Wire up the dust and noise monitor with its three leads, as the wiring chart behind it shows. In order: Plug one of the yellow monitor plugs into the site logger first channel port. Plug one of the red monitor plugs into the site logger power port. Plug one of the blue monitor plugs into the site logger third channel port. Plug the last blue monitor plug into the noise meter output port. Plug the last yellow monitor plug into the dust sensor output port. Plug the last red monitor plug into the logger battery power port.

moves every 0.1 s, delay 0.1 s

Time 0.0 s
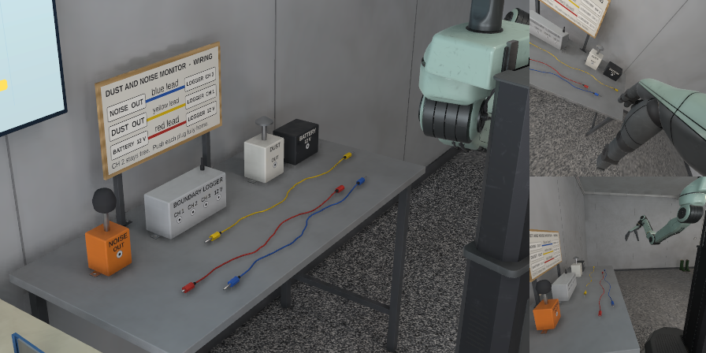C524 R646680787500600500434500575115t519487648i527625649m505626650r484626645e639677709

hold
Rm500498500
Ri497500500m500477498r500488501
Ri495500500m501448482r500451492
Ri493500499m502437455r502431465
Rm502456451r503443438
Rm502482467r504475447
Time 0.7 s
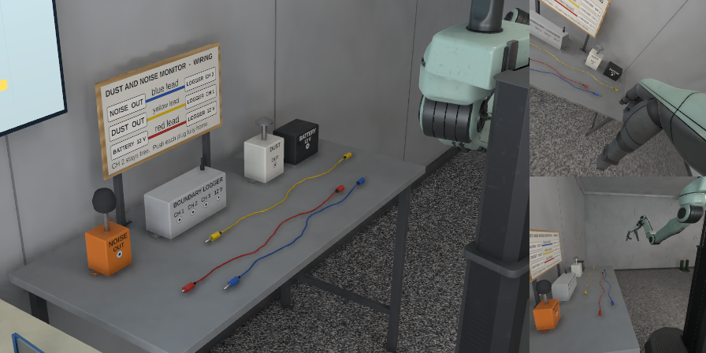C524 R646680787500600500434500575086t519487647i521622649m506561616r484561621e639677709

Rm501496487
Rm500499493r500500492
Rm500500494
B502500496
B506500487
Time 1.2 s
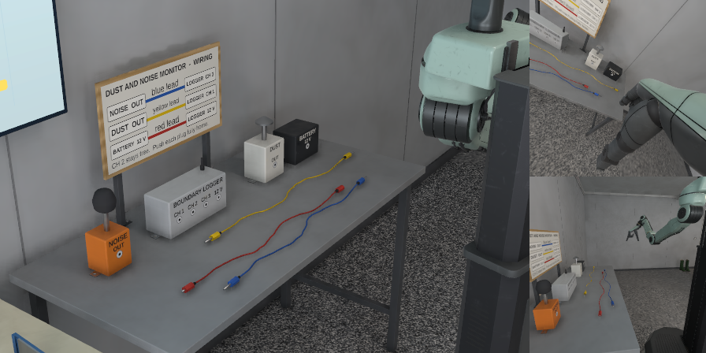C524 R646680787500600500434500575081t520487647i520621650m508552590r487548580e639677709

B512500474
R501500501 B518499461
R501501501 B523499452
B525499447
R500500500 B526499444
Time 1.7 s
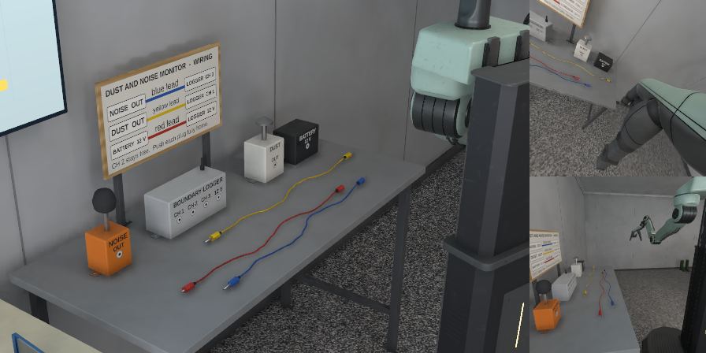C524 R664680788500600500445500583081t520487647i520621650m508552589r487548580e645677710

B527499443
B525499447
B522499453
B517499463
B512500475
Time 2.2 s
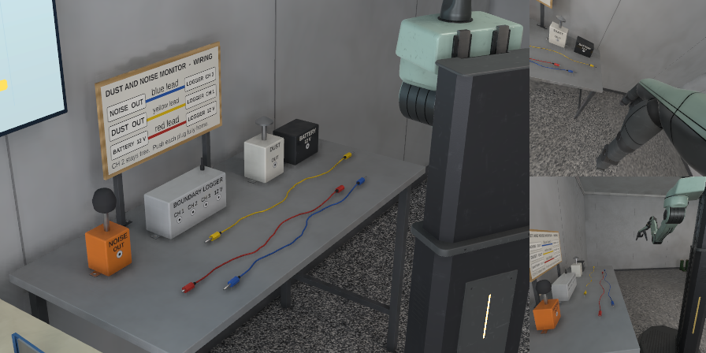C524 R690680784500600500463500593081t520487647i520621650m508552589r487548580e657677712

R499499499 B506500488
R498499500
R498500500
hold
hold
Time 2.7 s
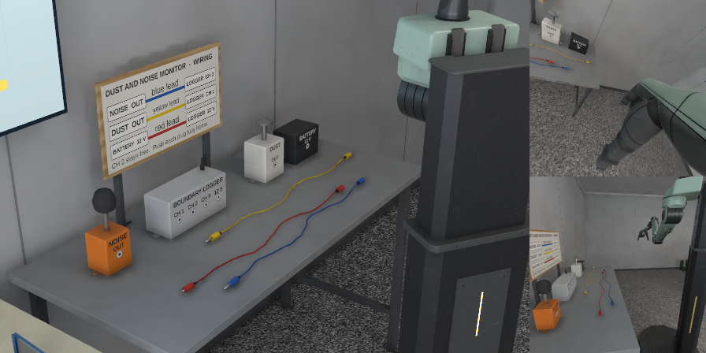C524 R694680783500600500466500594081t520487647i520621650m508552589r487548580e659677712

R490504506500499501500t500501500i499500500
R478508512t500504501i500497500
R467512517500498501500t500507501i500494500
R461514521500497502500t500509501i500491500
R458516523499497503500t500510500i500491500
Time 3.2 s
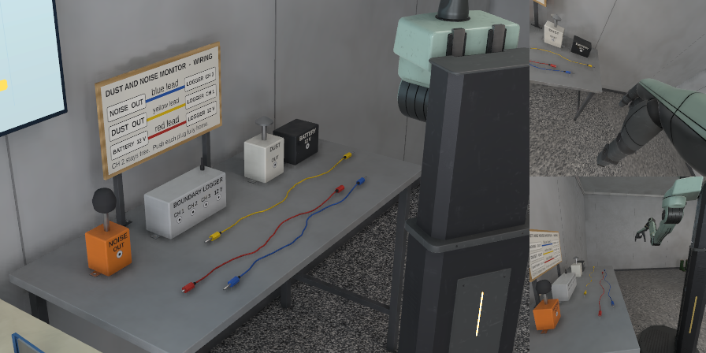C524 R683684789498600500463499593072t520493649i519615650m508552589r487548580e654681715

R458516523499497503500t500510500i500490500
R458516523500497503500t500510500i500490497
R457516522500497503500t500510499i500490491
R456515521500497503500t500510495i501490487
R456515520500497503500t500511487i502491484
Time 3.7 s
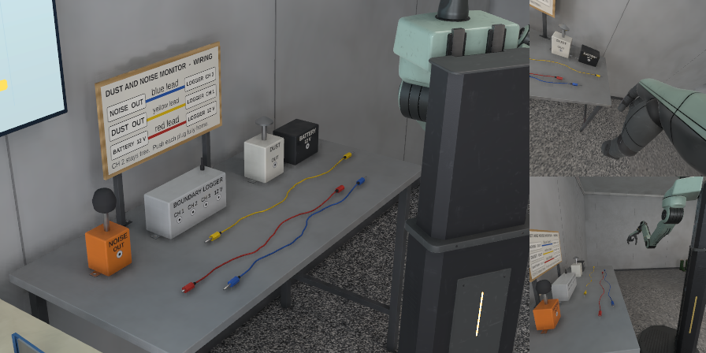C524 R659693802493600498458498591046t520510648i520597643m508552589r487548580e642687721

R456516518500497503500t502511482i503491489
R456516517500497503500t502508486i502491495
R456516515500497503500t501507493i500497500
R455516513500497502500t500508498i500496500
R454516511500497502500t499500501i500498499
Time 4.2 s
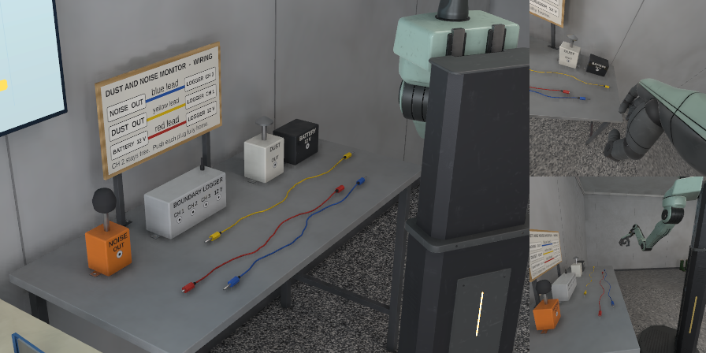C524 R634702811488599497453497588024t522525629i522584631m508552589r487548580e628693725

R454515510500497503500t500505499i501491496m500500497r500501497
R453516508499497503500t500497499i500499500m500500501r500501500
R453516507499497503500t501501499m500500501r500500501
R452516505499497503500t501502500
R452516503500497502500t501507498i501494498m500500498r500500499
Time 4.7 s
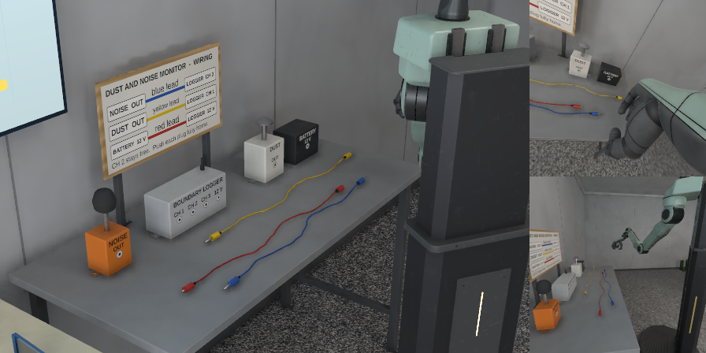C524 R608711816484598494448496585020t522528629i523581630m508552590r487549580e615699726

R452515501500497502500t500501500i500500501m500500501r499500500
R453515500499497503500t500501500i500499500m500500501r500499500
R453516499498497503500t500499501i500503501m500500501r500500501
R453516497499496502500i500502500
R453515495499496502500
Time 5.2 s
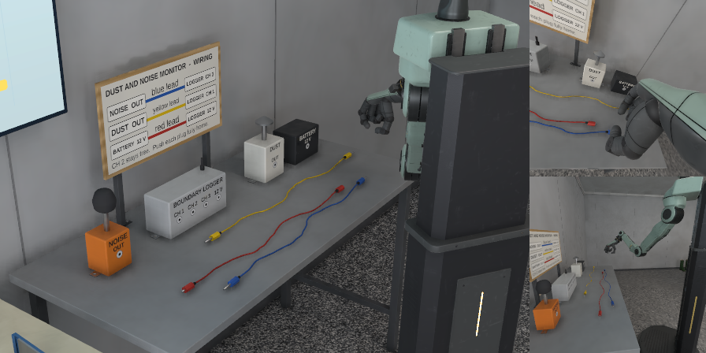C524 R581720816480598491443496582016t522531628i523580630m508552590r487548580e603704724

R453516493499497502500
R454516491499497502500
R454515489499497503500
R454515487498497503500
R454515486498497502500
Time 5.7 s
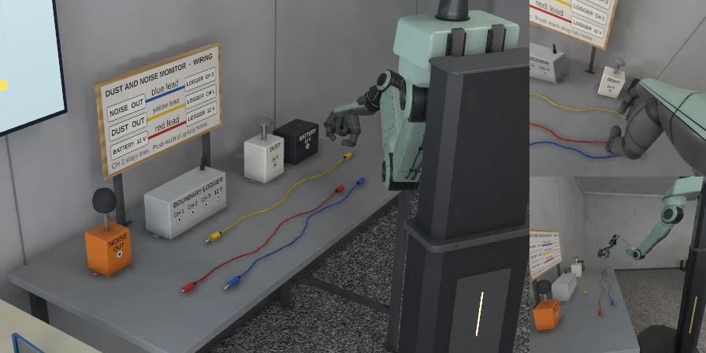C524 R555729811477596487438496578017t523531629i523582630m508552590r487549580e591709720

R454516484498497502500
R455515483499497502500
R456515481499497502500
R457515480498497502500
R458516478498496502500
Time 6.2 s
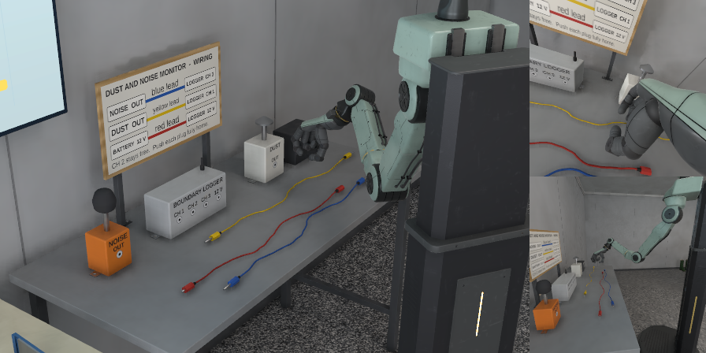C524 R529737802475595482433497575017t523531629i523582630m508552590r487549580e581714714

R459515477498496502500
R460515475498497502500
R461515473498497502500
R462515471498497501500
R463515471498497501500
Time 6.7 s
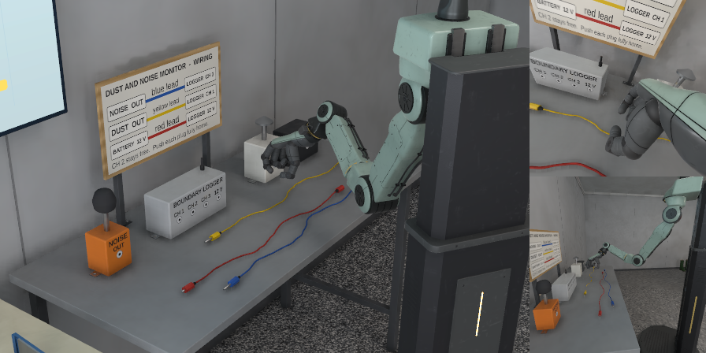C524 R507746788474594476429498570017t523531629i523582630m508552590r487549580e573718706

R464515469498496502500
R465515467498496502500
R465515466498496501500
R466515466498497501500
R466515465498497501500
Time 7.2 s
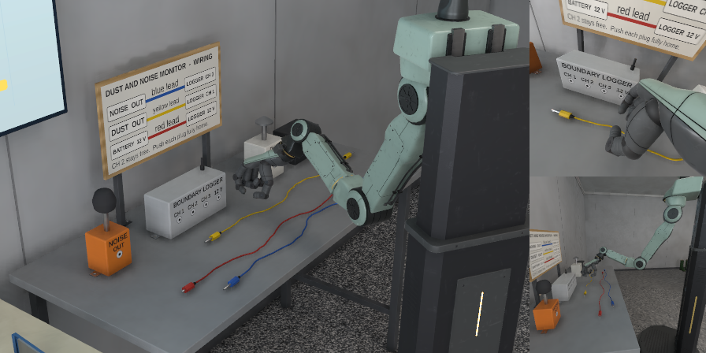C524 R487754770475592471424499565017t523531629i523582630m508552590r487549580e567722697

R467515466498497501500
R469516469498497502500
R474517473498497502500
R485517483
R495516494
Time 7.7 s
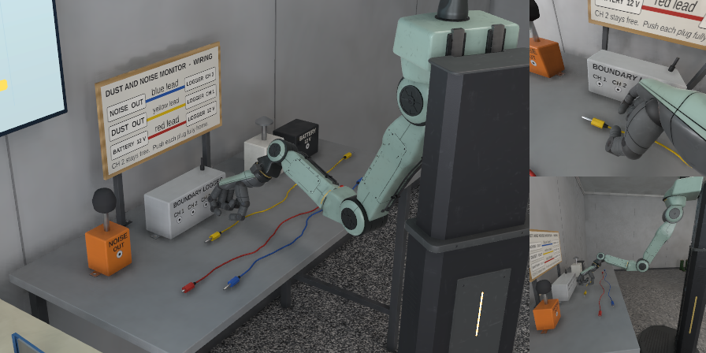C524 R470763753475591466420500560017t523531629i523582630m508552590r487549580e562724689

R500510500
R501504501
R500501500500500500500
R500500500
hold
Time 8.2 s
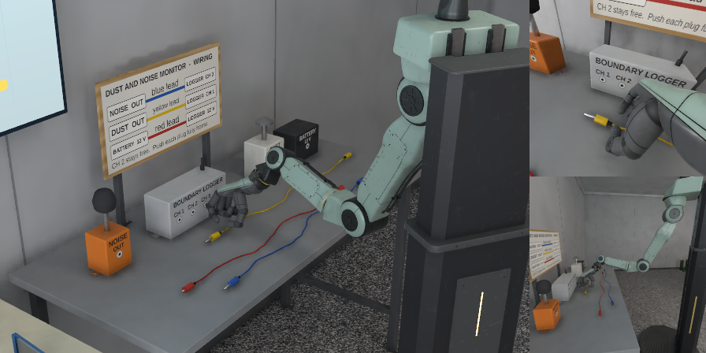C524 R470767752475591466420500560017t523531629i523582630m508552590r487549580e563725688

hold
hold
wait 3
R495503493t500501500i500499500
R489507486t500504499i500496499m500500498r500500498
R488511485t500501500i500499500m500500499r500500499
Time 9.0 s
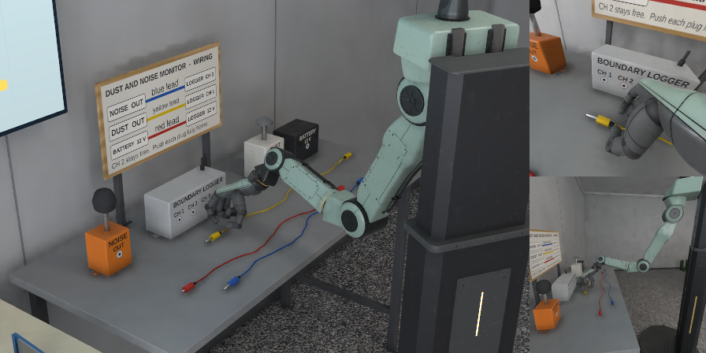C524 R468768750475591466420500560016t523532629i523581630m508552590r487549580e562725688

R490512487m500500501r500499500
R495513493m500500501r500500501
R499513497t499500500i500499500
R500508500t500504500i501495500
R500504500t500505500i500495500
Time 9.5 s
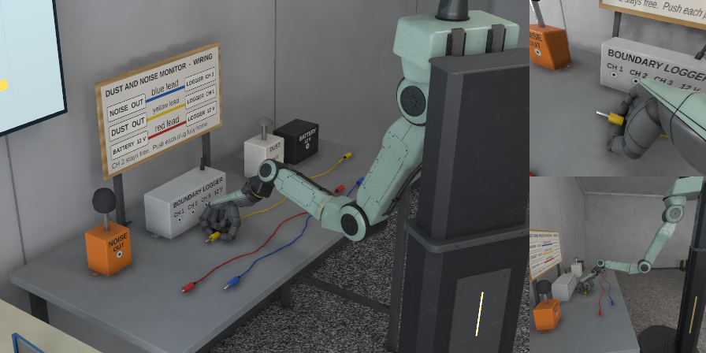C524 R465775746475591466420500560014t522533628i523579630m508552590r487548580e562726685

Ri500495500
R500502500i500495500
hold
Rt499502500i500495500
Rt499503500i500495500
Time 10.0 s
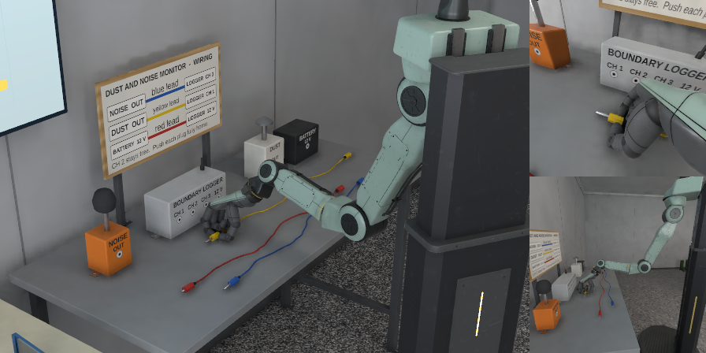C524 R465775746475591466420500560006t523537628i524572630m508552589r487549580e562725685

Rt499499500i500500499
Rt500506497i501494496m500500498r500500498
Rt501514493i503486492m500500496r500500496
Rt502519491i504482490
Rm500500496r500500496
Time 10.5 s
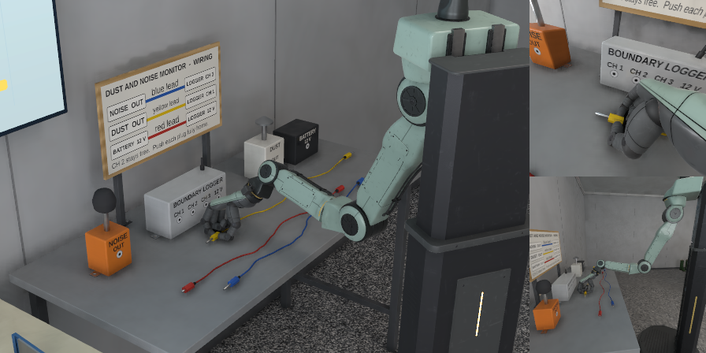C524 R465775746475591466420500560002t523540627i525569629m508552586r487549577e562726685

Rt502520491i504482490m500500496r500500497
Rm500500496r500500497
Rm500500496r500501497
hold
Rm500500496r500501497
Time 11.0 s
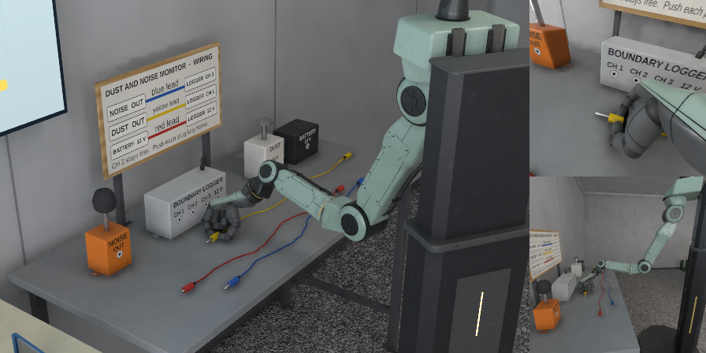C524 R465775746475591466420500560002t523540627i524569629m508552580r487549572e562726685

hold
Rm500501497r500501497
hold
hold
R500492500
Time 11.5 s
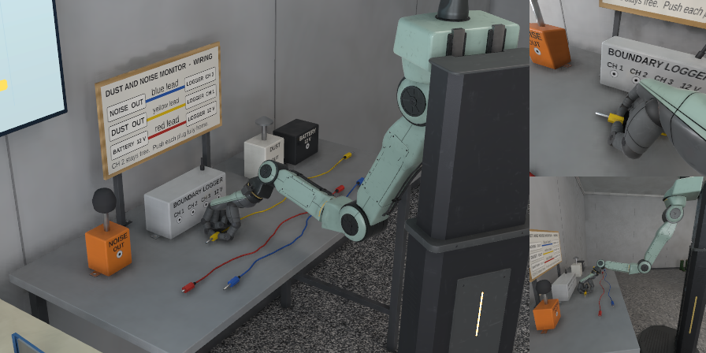C524 R465775746475591466420500560002t523540627i524569629m508553576r486551568e562726685

R500483500500501500500
R499483499499505500500t502516493i503485492m500501499r500501499
R499488498498509500500t502511495i502488494m500501498r500501498
R499493497498513500500t502509497i502491496r500501499
R498496497497516499500t502511495i502488494
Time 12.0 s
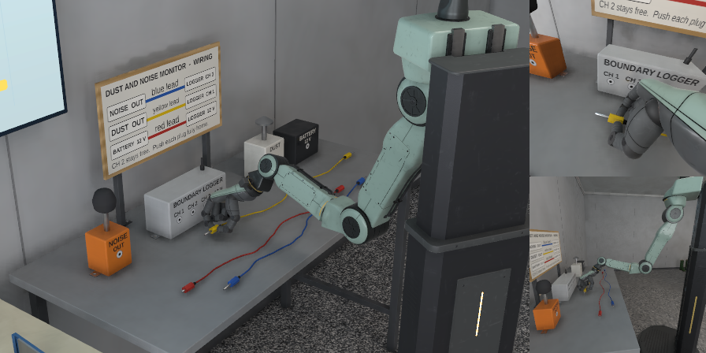C524 R464768745471590467427501568003t523540628i524569630m508554575r486552566e562726683

R498497496497517499500t502513494i503486493m500500501
R498497496497517500500t502516493i503484491r500500501
R498498495497516500500t502518491i503483489
R498497497498517499500t503520490i501481488
R498497496497517499500
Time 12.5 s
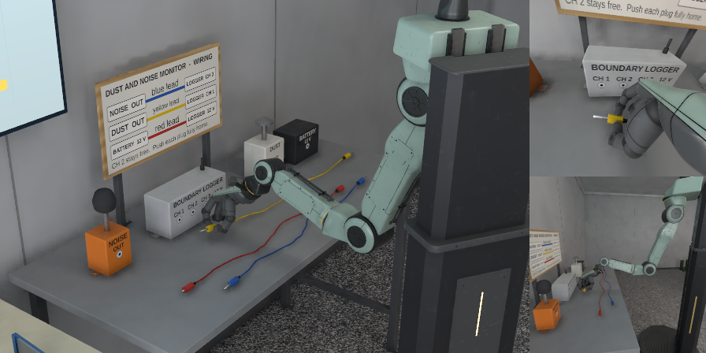C524 R463766743462588473452507588003t522540628i528569630m508554575r486552567e564729676

R497497495497517499500
R497497496497517499500i503482489
R498498496497517499500
R498497496497517499500
R497497496497516499500
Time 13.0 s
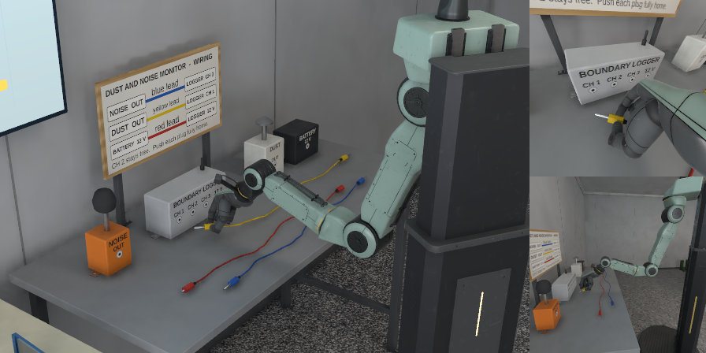C524 R462765741456588481484513598003t522540628i526569630m508554575r486552567e563729672

R497497496497516499500
R497497496497517499500
R497497495497517499500
R498497495497517499500
R497497496497517499500
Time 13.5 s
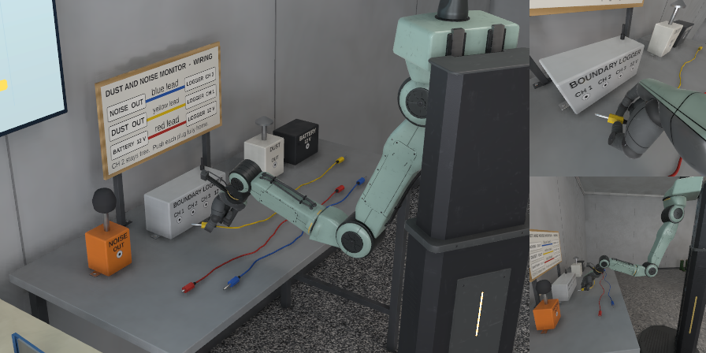C524 R460763739452587491516519597003t522540628i526569630m508554575r486552567e559728671

R497497496497517499500
R497497496497517499500
R497497496497516499500
R497497495497516499500
R496497496497516499500
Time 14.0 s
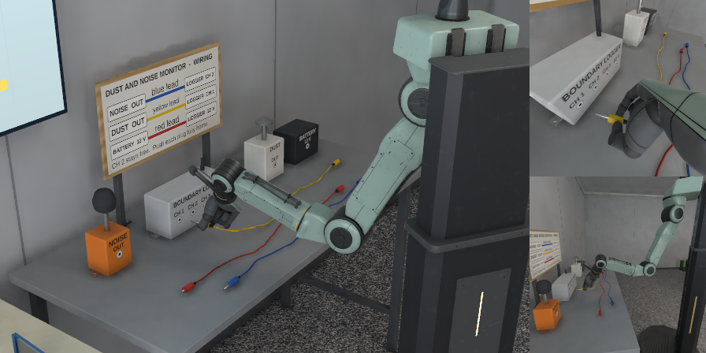C524 R458762738452588502547524585003t522540628i526569630m508554575r486552567e551726671

R493501500497513499500t505520489
R489505504498508499500
R488508507t504518490i502483490
R490508508500501500500t503515493i501486493
R494505506t503517492i502484491
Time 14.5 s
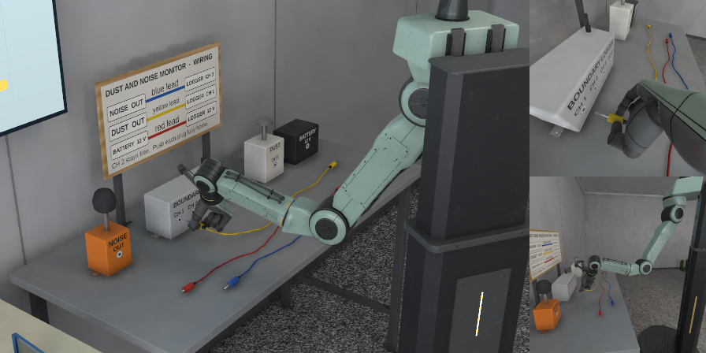C524 R453764739454588507561526575003t524540628i526569630m508554575r486552567e542721674

Rt504519491i504483490
R499500500t503518491
Rt502514494i502487493m500500499r500500499
Rt502510496i502491495r500501498
Rt501508497i501492496r500500499
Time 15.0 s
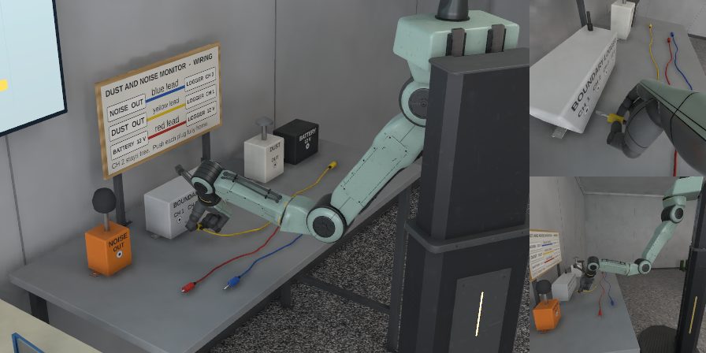C524 R452765740453588508561526575003t524540628i524569630m508554575r486552567e540720675

R500499501
R496499502500497500500m500500501r500500501
R493499504500495500500
R493500504
R494501503
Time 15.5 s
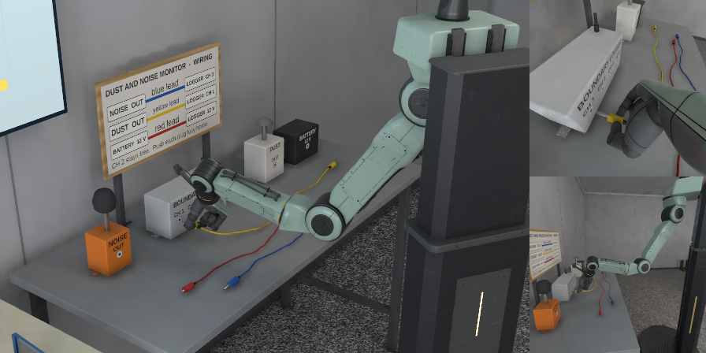C524 R450764742453588506558526578003t524540628i524570631m508554575r486552567e540719675

R495500503
R495499504
R496500504
R496500503
hold
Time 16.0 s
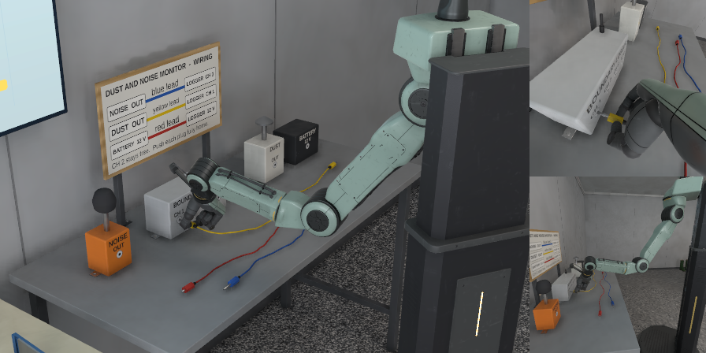C524 R447765744453588506558526578003t524540628i524570631m508554575r486552567e537717677

hold
hold
R496500503
R493500505
R492499506
R491500506t502507497i502492496
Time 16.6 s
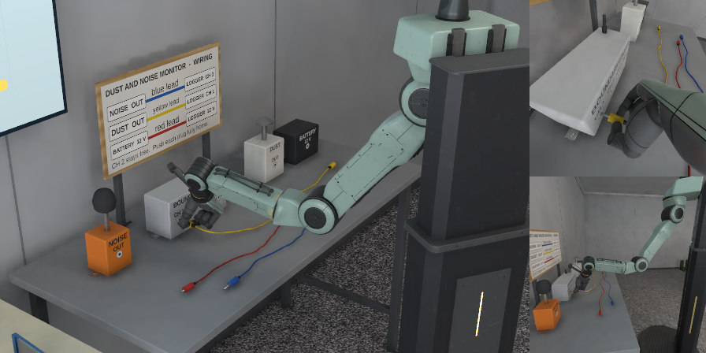C524 R446765745453588506558526578003t523540628i524570631m508554575r486552567e535715678

Rt501502499i501497499
R498500501t501500500i500500501
R501500499t500499500i500501500
R502500498
R505500497t500499500i500501499
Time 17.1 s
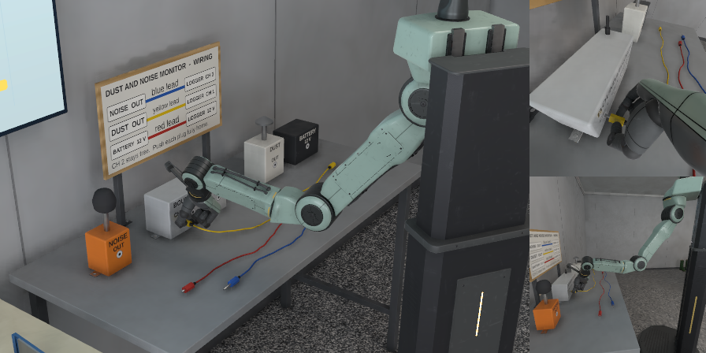C524 R444764746453588506558526578005t524538628i524571631m508554575r486552567e534714679

R508500495t500497500i499503499
R509499494t500496500
R508499494t499501501i500498500m500498514r500496513
R504500497t499504501i501496501
Ri501495500
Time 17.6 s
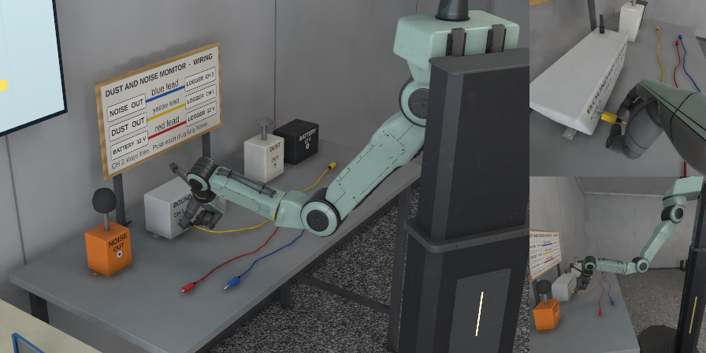C524 R448764743453588506558526578009t523535628i524573630m508553579r487550570e537717677

Rt499504500i500495500
R499500501i500495500m500500501
Rt500503500i500498500
R498499501t500504500i500501500
R497500501t501503498i501496498
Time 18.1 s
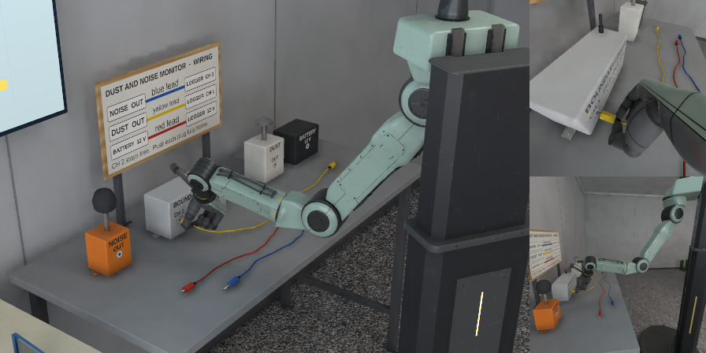C524 R448764743453588506558526578000t522541629i525567631m508552589r486548580e537717677

R497500502t502510494i503488493m500500497r500500497
R495499504500499500500t503517490i504481488m500499496r500500496
R492499505t503520488i504480487m500500496
R490498506t503521488m500500496r500500497
R488498507i504480488m500500496r500500497
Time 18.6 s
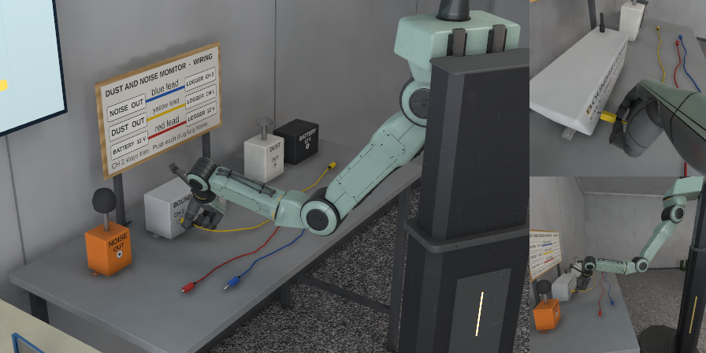C524 R447765744454588505558526578000t521543628i525565629m508552586r486548576e536716677

R488498507m500500496r500500497
R490498506m500500496r500501497
R492497505m500500496r500501497
hold
Rm500501497r500501497
